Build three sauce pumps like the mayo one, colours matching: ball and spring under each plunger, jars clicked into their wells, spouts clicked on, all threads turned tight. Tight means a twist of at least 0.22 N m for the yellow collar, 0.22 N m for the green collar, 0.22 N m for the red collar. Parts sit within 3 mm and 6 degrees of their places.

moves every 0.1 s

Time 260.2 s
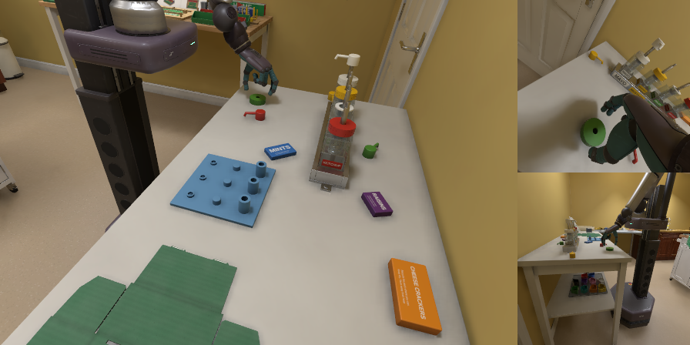C540 R507595481500600500598500478070t515504624i524589625m506590625r490540566l478539560e451469520

R499523498e510530519
R499520499e508527516
R499514499e506518510
R499508499e503510506
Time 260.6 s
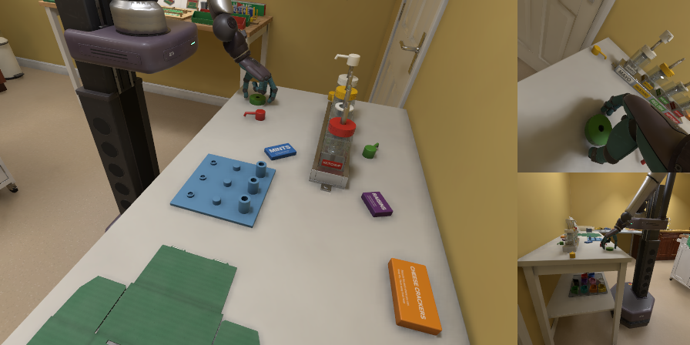C540 R507602481500600500598500478070t515504624i524589625m506590625r490540566l478539560e454478525

Re501505503
hold
hold
hold
Rt500506500i500495500m500495500
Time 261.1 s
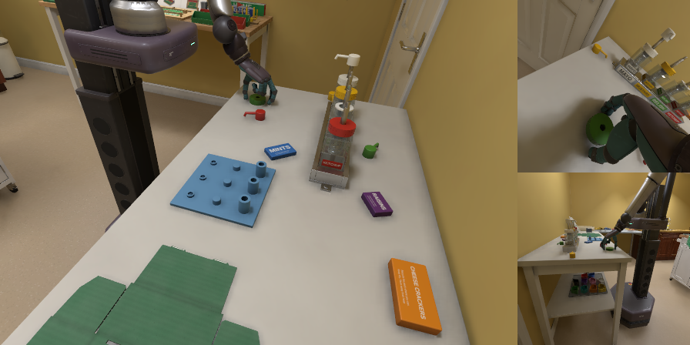C540 R507603481500600500598500478070t515504624i524589625m506590625r490540566l478539560e455479526

hold
Rt500506500i500495500m500495500
Rt500505500i500495500m500495500
Rt500505500i500495500m500495500
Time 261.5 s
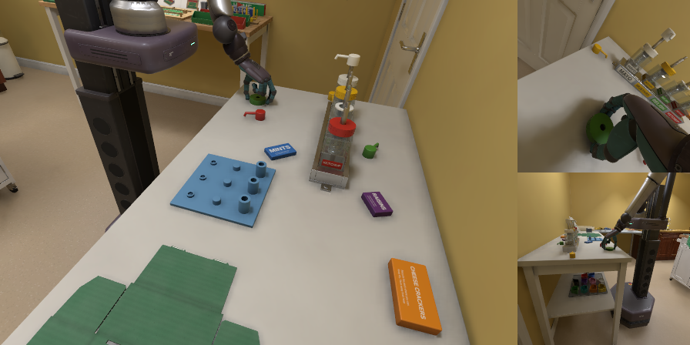C540 R507603481500600500598500478056t515512624i524582625m506583625r490540566l478539560e455479526

Rt500504500i500495500m500495500
Rt500499500i500495500m500495500
Rt500502500i500499500m500499500
Rt500508500i500498500m500498500r500500499l501500499
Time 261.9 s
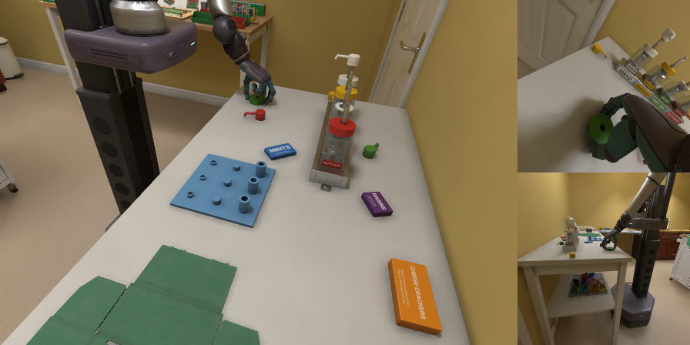C540 R507603481500600500598500478053t515511624i524579626m506580626r490540566l478539560e455479526

Rt501514499i500497500m500497499r500500497l501500497
Rm500496499
Rt501513498i499493499m500493498r500500497l501500497
Rt501512499r500500497l501501497
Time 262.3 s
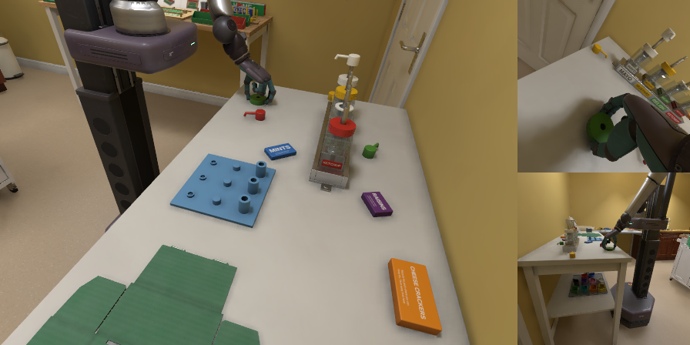C540 R507603481500600500598500478051t515514624i524580626m506580625r490540563l479539556e455479526

hold
Rr500500497l500500498
Rm500494499r500501497l500500498
Rt500511499i500495500l500500498e501498499
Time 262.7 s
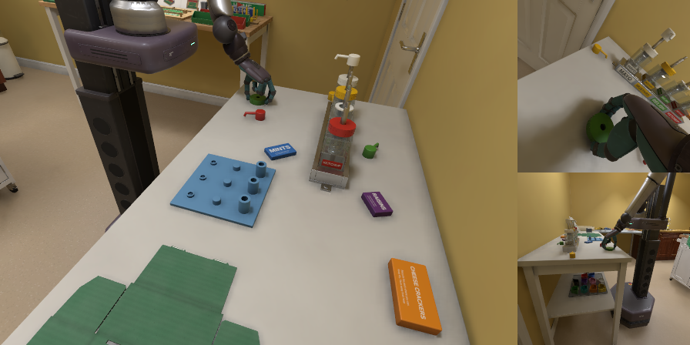C540 R507603481500600500598500478051t515514624i524579625m506580625r490540559l479539554e455479526

Rt500509499i500496500m500496500r500501497l500501498e506493493
Rt500507500i500497500e513487485
Rt500506500m500496500r500501499l500501500e519483479
Rt501505499m500497499r500501501e522481475
